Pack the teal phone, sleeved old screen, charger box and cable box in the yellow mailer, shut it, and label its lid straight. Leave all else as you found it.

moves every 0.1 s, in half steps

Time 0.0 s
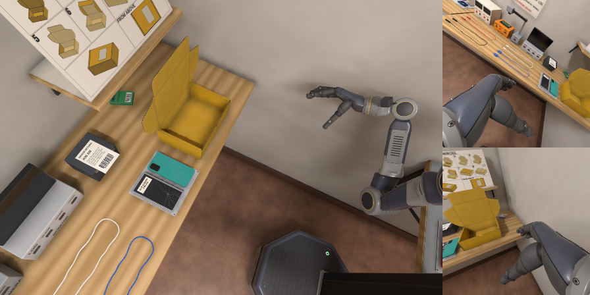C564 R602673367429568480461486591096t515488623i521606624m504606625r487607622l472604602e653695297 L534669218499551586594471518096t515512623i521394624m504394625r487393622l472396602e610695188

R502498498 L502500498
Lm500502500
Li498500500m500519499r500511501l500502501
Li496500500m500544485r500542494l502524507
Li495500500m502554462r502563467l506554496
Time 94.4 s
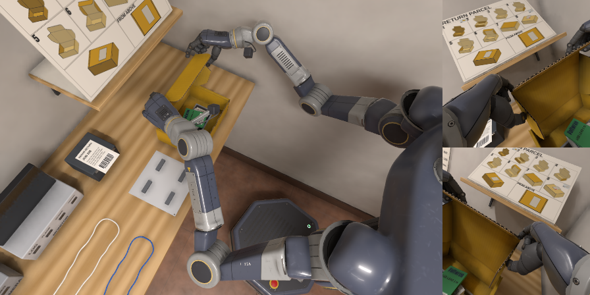C564 R500670410448584486415451520028t515517625i515577625m506544574r490540566l479539560e608681382 L475671360480584551567549445030t516484624i515422626m506456574r490460566l478461560e515681252

R543516478504500513500 L543516478506498513500
R541520477506500513500t503499500e542546474 L541518479508498513500
R537524481506500513500 L539524481507500511500
R533524482504500513500t503497500 L537526483507500511500t502500501
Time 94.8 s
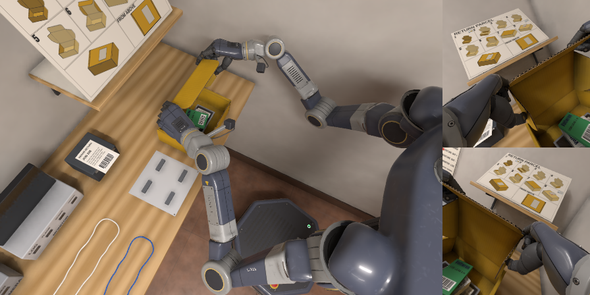C564 R509674405439579489421442518027t516518624i515578625m506544574r490540566l479539560e617691376 L484675355472579555562558448030t517485624i515422626m506456574r490460566l478461560e525692247

R530526484505500511500 L532526484507500511500t501500501e551538481
R528528486505500511500t502497500 L528526486505500511500
R526528485505500509500 L526528487505500509500t500501500i500502500
R524528487503500506500i500500501 L524528489505500507500i500502499
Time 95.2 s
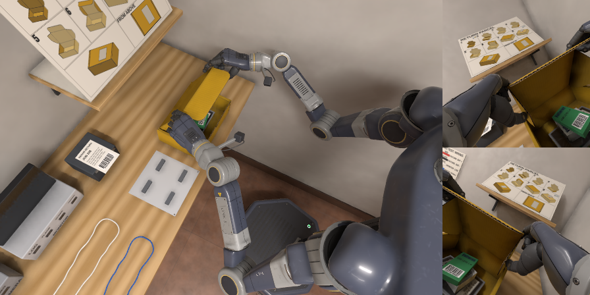C564 R515680402433574492426435515030t516516624i515578625m506544574r490540566l479539560e624699368 L490681352466574558557565450030t517484625i515421626m506456575r490460566l478461560e537700243

R520528489503500506500 L521528491503500506500t500500499
R517526490503500506500t501499500 L519528491501500506500
R517526492501500506500i500499500 L517528492501500504500
R515524492501500504500 L515526492503500505500t500499500
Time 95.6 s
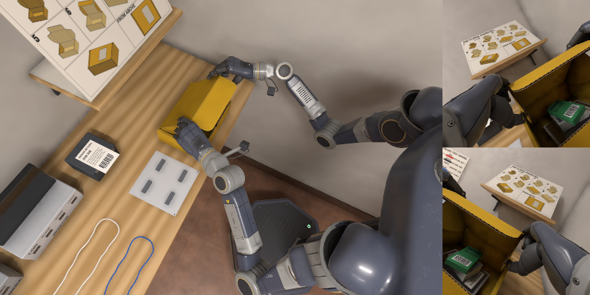C564 R518686401430571494429431514031t516515624i515578626m506544574r490540566l479539560e628703361 L493686351463571560554569452031t515485624i515421625m506456575r490460566l478461560e549705241

R511520493502500502500 L511522493t501493500i501507500m500500499r500500499l501500499
R509514495502500502500 L509514495502498502500t501488499i501512499m500500497r500500497l501500497
R505508497t501500500 L505508497t502485498i502515498
L502504498t502492499i501510499m500500497r500500497l501500497
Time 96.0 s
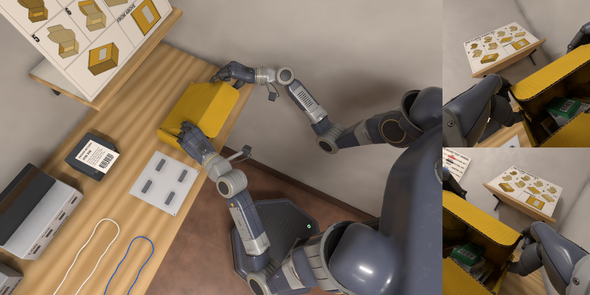C564 R520690400429570495430430513032t515514624i515578626m506544574r490540566l479539560e630705358 L495690350461569561553571453021t514477624i515425625m506456572r490460564l479461557e557707241

Rt501502500 Lm500500497r500500497
Lt501500500i500504500m500500497l500500498
R502498498t501501501i500501500 Lt501502500i500502500m500500497r500500497l500500498
R509494507498504500500 Lt501503500i500502500r500499498l500499499
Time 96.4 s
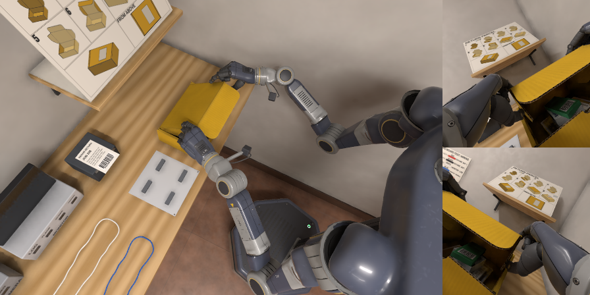C564 R520690400429570495430430513032t515513624i515578626m506544574r490540566l479539560e630705358 L495690350461569561553571453020t514476623i515426625m506456568r490460560l479461555e557707241

R518492519496508499500t501499500i500504500 Li500501500m501500500r500499500l500499500
R528486532494514497500t502499500 Lt502503501m500500502r500499502l500500502
R535480541493520493500t500498500 Lr500500503
R530474532492518485500t499498500i500502500 Li500501500m500500503l500501502
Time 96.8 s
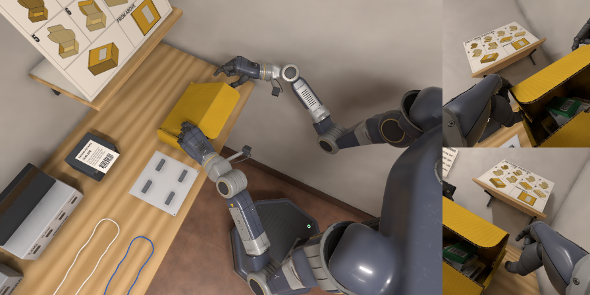C564 R525687406430572499430432523035t516512625i515581626m506544574r490540566l479539560e631705358 L495690350461569561553571453023t513479624i515425625m506456569r490459562l478460556e557707241

R522470515491512477500 Lt502502500r500500502
R516468502490510468500 Li499500500l501500501
R511468495491508464500 Lm500500501l501500501
R509466493491506464500 Lr500500501
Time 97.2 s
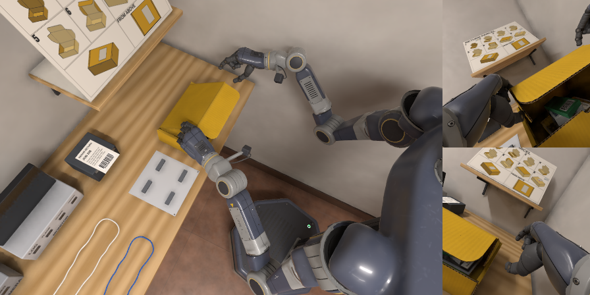C564 R530681408448585499419451533037t515511625i515583626m506544574r490540566l479539560e627700367 L495690350461569561553571453024t513480624i515424625m507456571r490459563l479461557e557707241

R511466491489506464500 Li501500500m500500501l500500501
R511468491489508464500
R509468491491506464500 Li500501500
R509468493491506464500i500499500
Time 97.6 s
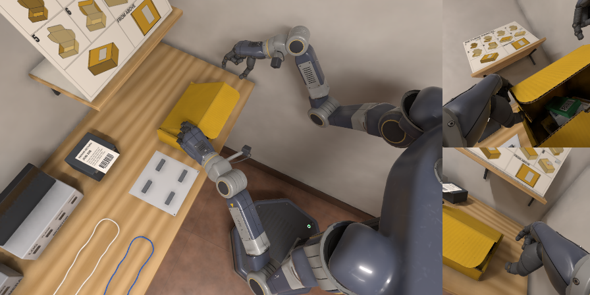C564 R533675407472596493412477541037t515511625i515583626m506544574r490540566l479539560e618689380 L495690350461569561553571453024t514480624i515424625m507456572r490459564l479461558e557707241

R508468489489506464500
R496476471492504471500
R481484449495502481500e464464511 Lm500500501
R468492425497502490500
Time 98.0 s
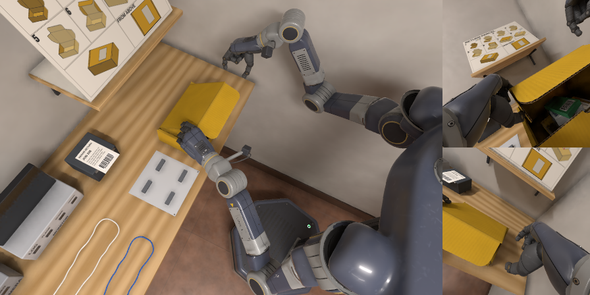C564 R532670400493599488411499545037t515511625i515582626m506544574r490540566l479539560e609678386 L495690350461569561553571453024t513480624i515424625m507456573r490459564l479461558e557707241

R458498409
R453506401
R453512403
R456516409
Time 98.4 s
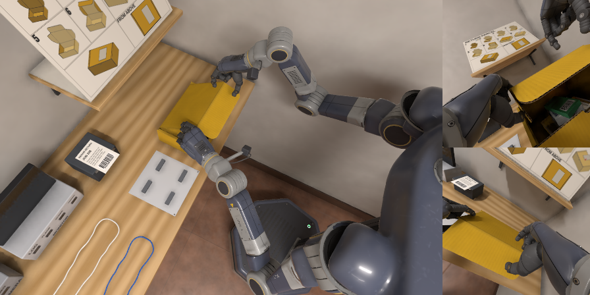C564 R522671380495599488411501545037t515511625i515582626m506544574r490540566l479539560e600677380 L495690350461569561553571453024t513480624i515424625m507456573r490459564l479461558e557707241

R461520418
R472528440498500500500
R483534461498500498500
R491530479498500498500
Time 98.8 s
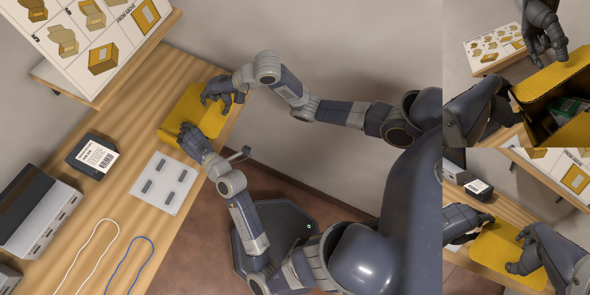C564 R515677366496599487411502545037t515511625i515582626m506544574r490540566l479539560e596680374 L495690350461569561553571453024t513480624i515424625m507456573r490459564l479461558e557707241

R495520489
R501510496
Lt502503501i501499500
R502502498 Lt502503501i500497500m500500501r500500502l500500501
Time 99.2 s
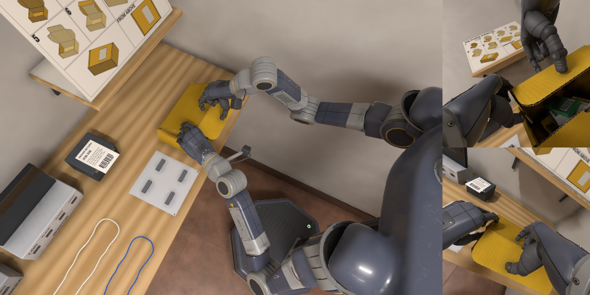C564 R514680364496599487411502545037t515511625i515582626m506544574r490540566l479539560e596681373 L495690350461569561553571453026t513482624i515425625m507456573r490459564l479461558e557707241

R502498500 Lt502503500
R502498500 Lt503503500r500501501
Ri500501500
Lt503502500
Lt503501500
Lt503501500
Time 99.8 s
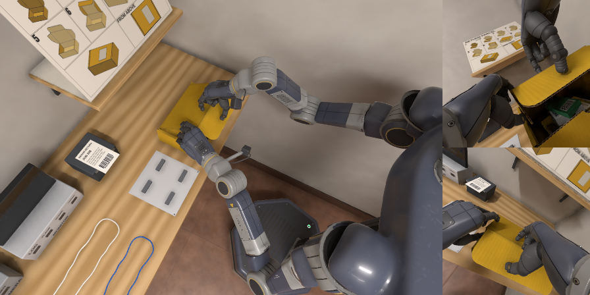C564 R514680364496599487411502545037t515511625i515583626m506544574r490540566l479539560e596681373 L495690350461569561553571453031t514485624i515422625m507456574r490460566l478461559e557707241

hold
Ri501500499 Lt503500501
R504500499i501499499
Lt503500500
Lt503500500
R502498500i499499501 Lt503500500
hold
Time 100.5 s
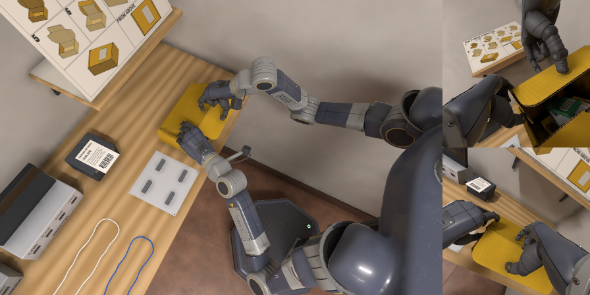C564 R514680364496599487411502545037t515511625i515583625m506544574r490540566l479539560e597681373 L495690350461569561553571453030t515485625i515422625m507456574r490460566l478461559e557707241

Lt503499500
hold
L502500498t502500500
L497498495498500498500
L491496491495502495500t501503500i500497500
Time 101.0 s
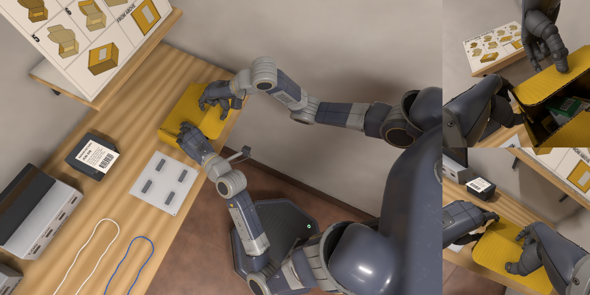C564 R514680364496599487411502545037t515511625i515582626m506544574r490540566l479539560e597681373 L495690349462570560553570453030t516485624i515422625m507456574r490460566l478461559e556707241

L484496486491504493500
L476498485487506490500t501502500i500498500
L466504495483510490500t499501500
L456512508479514491500t498497500i500502500
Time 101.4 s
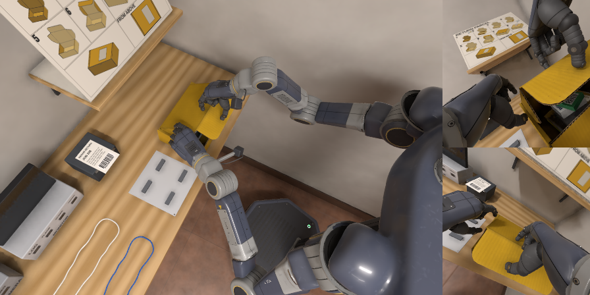C564 R514680364496599487411502545037t515511625i515582626m506544574r490540566l479539560e597681373 L489691347470578555555561443034t517488624i515420625m507456574r490460566l478461559e541701237

Ri501499500 L449518519477518491500t498498500i500501500
L446524529475518490500
L445524533473518492500t500493499i501507499m500500499r500500499
L447524533475518492500t500499500i500501500m499500500r500499500e413408528
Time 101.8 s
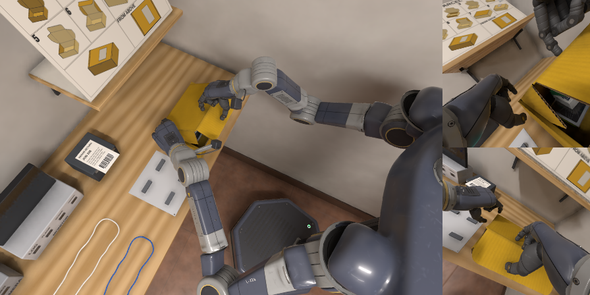C564 R514680365496599487411502545037t515511625i515582626m506544574r490540566l479539560e597681373 L477696352482589542550545426030t515484624i515422625m507456574r490460566l478461559e518684238

L460528529481516493500t501492499i501508499m500500499r500499499
L474536525486512496500t500502500i500498500m500500501r500500501
L491542519
R504502499501500504500i499499500 L506542513498502500500
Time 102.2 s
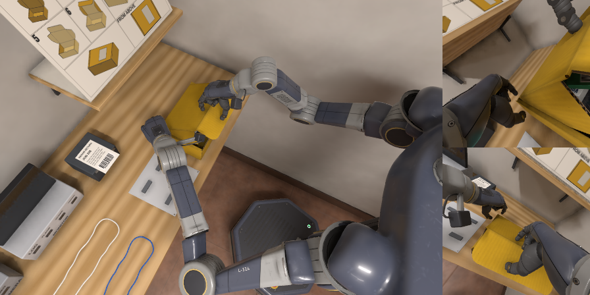C564 R514680365496599487411502545037t515511625i516582626m506544574r490540566l479539560e597681373 L471704358489594533544534417027t515482624i515424625m506456574r490460566l478461559e510674244

R504504499506498513500t500505499i500494499m500500499r500500499l500500499 L512530504
R504506501511498522500t500507499i500492499m500500497r500500497l500501498 L510516499
R504508501514500528500t501507499i501492499
R504510501516500532500t500507500i500493500m500500497r500500497l501501498 L504500499
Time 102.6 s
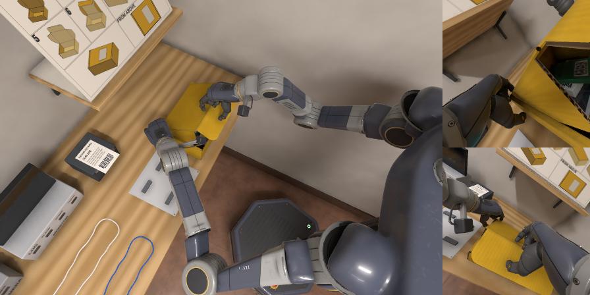C564 R514681365481598494411486544030t515515624i515577625m506544572r490540564l478540558e603688371 L472709358489594533544534417029t515484624i515422625m506456574r490460566l478461559e511676245

R504512501515500534500t500506500i500494500m500500497l501500498
R504512501516500532500t500506500i500495500r500500498l500500498
R502510500518500533500t500503500i500499500m500499500r500501500l500499500
R500512502518500533500t499500500i500502500m500500504r500500502l500500502 Li500500501
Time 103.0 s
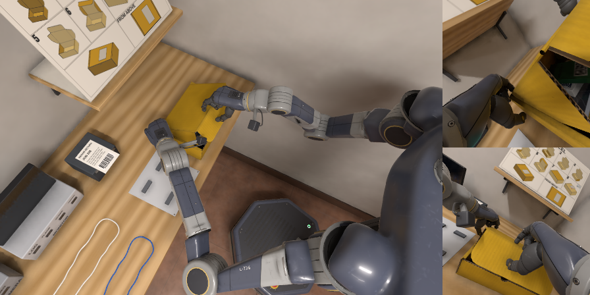C564 R513683365458590505418459540025t515518624i515573625m506544569r490540562l479540556e615698364 L473709358489594533544534417029t515484624i515422625m506456574r490460566l478461559e511677245

R500512502517500535500t500498500i500505500m500500505
R499512504517500535500t500499500i500503500r500500502l500500502
R499514504515502534500r500500502 L502500500i500501500
R499516504516502532500t499502500r500500502l500499502
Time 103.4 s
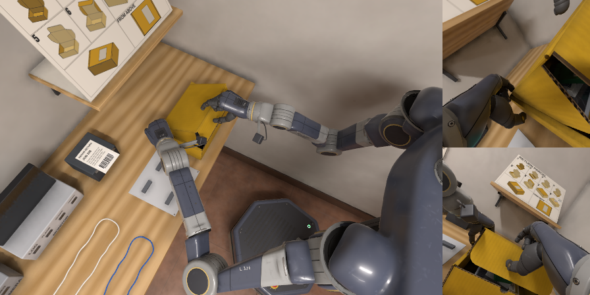C564 R512684366437576516432436534029t516516624i515577625m506544574r490540565l478539558e628706353 L473709358489594533544534417030t515484624i515422626m506456574r490460566l478461559e511677245

R500518502516500532500t500509499i501493499m500500499r500500501l501500500
R502520500516500530500t500517497i501485497m500500497r500500497l501500497
R506524499515500526500t502526494i502477494l501500497
R508526497511500522500t502524494i502478495m500500497r500500497l501500497
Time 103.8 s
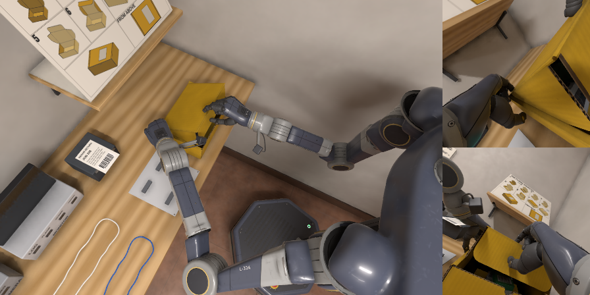C564 R512687366422558523447419526014t515527623i515568624m506544571r490540563l479539557e638709340 L472709358489594533544534417030t515484624i515421626m506456574r490460566l478461559e511677245

R510526497508500517500t501516496i502483496m500500497r500500497l500500498 Li501502499
R513526496t500505499i501493499m500500498r500500498 Li501503499
R513524496499500496500t500499500i500500499m500500501r500500501l500500501
R511520495495500489500t500498500i500501499m500500502
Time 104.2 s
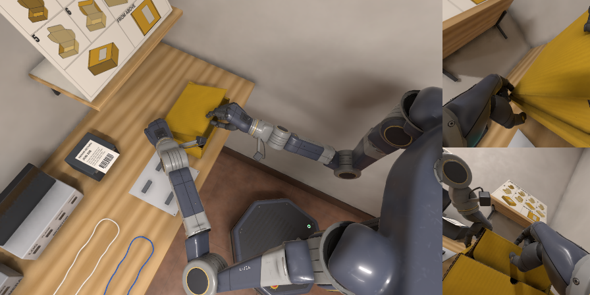C564 R514692365418552525453415524006t516533622i516564624m506543569r490540561l479539555e643710334 L472709358489594533544534417030t515484624i515421625m506456574r490460566l478461559e511677245

R508514497494500487500t500498500m500500502 L504498501500500500500i501503500
R506510499495500489500i500499500
R502506500497500494500i500499500 Li501504500
hold
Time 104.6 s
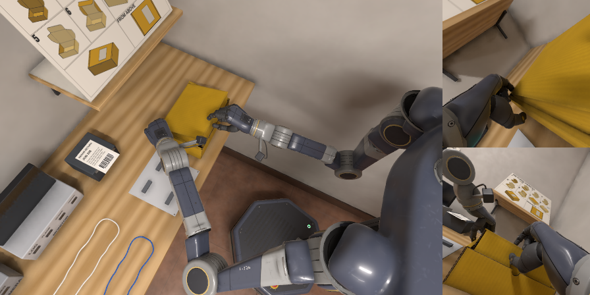C564 R516695364423560523446420527009t515531622i515567624m507543571r490540563l479539556e643710334 L472709358489594533545534417030t515484624i515421625m506456574r490460566l478461559e511677245

Ri500498500
hold
Rt501499501i500499500 Li501504500
R502500502499500496500
R501498504494498487500t501495501i500503500
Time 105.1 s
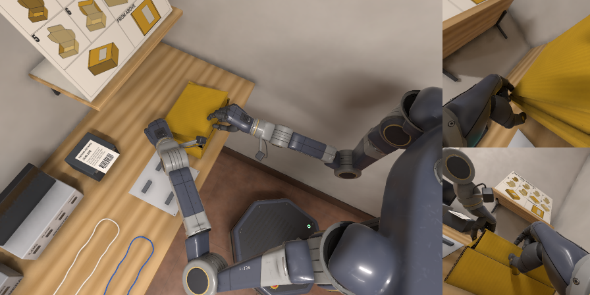C564 R516695364425563522443422528010t516530623i515567624m507543571r490540563l479539556e642710334 L472709358489594533545534417030t515484624i515422625m506456574r490460566l478461559e511677245

R503498505489498478500t500495501 Li501504500
R506500503488496472500t500495500i500503500
R506502501486496470500t500492501i500507501m500500501r500500501l500500501
R506508501488496472500t500494501i500506501m500500502r500500502l500500502
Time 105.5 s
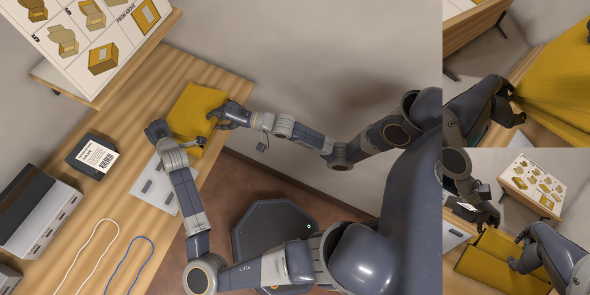C564 R517696364439578513428439533022t516522624i515575624m507543572r490540563l479539557e637709342 L472709358489594533544534417029t515484624i515424625m506456574r490460566l478461559e511677245

R506522499491498479500t500492501i500510501m500500502
R506534499492500485500t499495501m500500502r500500502l500500502
R506536499493500489500t500494500i500507500 Li501501500
R506534499497500492500t500496500i500504500
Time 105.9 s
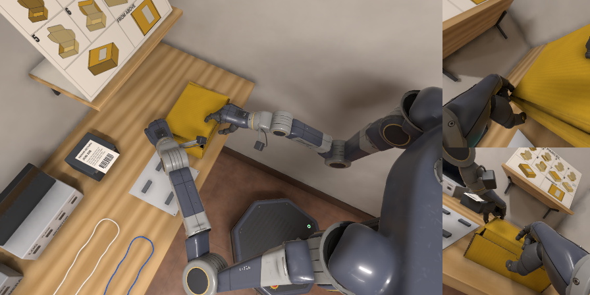C564 R518703364448585509422448535034t515515624i515584625m506543574r490540566l478539559e635709344 L472709358489594533544534417029t515484624i515423625m506456574r490460566l478461559e511677245

R504528501t500497500
R500522500498500498500
R500516502i500499501
R500510500
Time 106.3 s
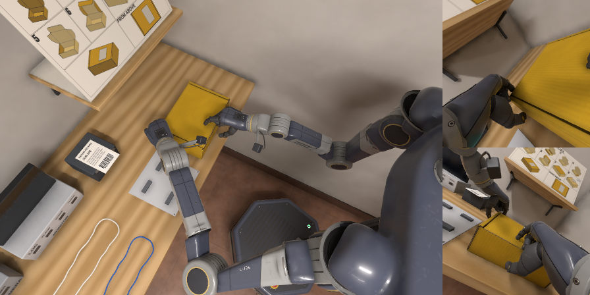C564 R518707364449586508421450536037t515512624i515585625m506543574r490540566l478539559e636709343 L472709358489594533544534417029t515484624i516423625m506456574r490460566l478461559e511677245

Ri500498501 Li500501500
R502502500i499498500
Ri499497500
Li500500501
Ri500496500
R502500500t500502500i500498500 L502496500
R506490501502500500500t500511499i501489499m500500498r500501499l501500499 L498486498500498500500i500501500
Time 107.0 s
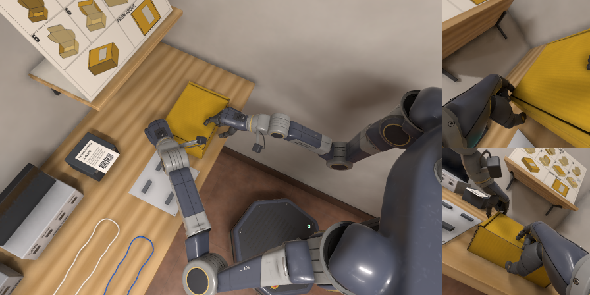C564 R518707364449586508421450536035t515513624i515584626m506543574r490540566l478539559e636709343 L473709358489594533545534417029t515484624i515422626m506456574r490460566l478461559e511677245

R510476501t500515498i501485499m500500497r500500498l501500498 L493472495500496500500
R516458504504500501500t500507499i501492499m500500499l500500499 L486460488502492502500i500500499e493486493
R512446514506498499500t500496500i500503500m500500501r500500501l500500501e486494530 L480458481505486507500e498494488
R497452538507490493500t499489501i499508500m500500503 L476472468509480509500
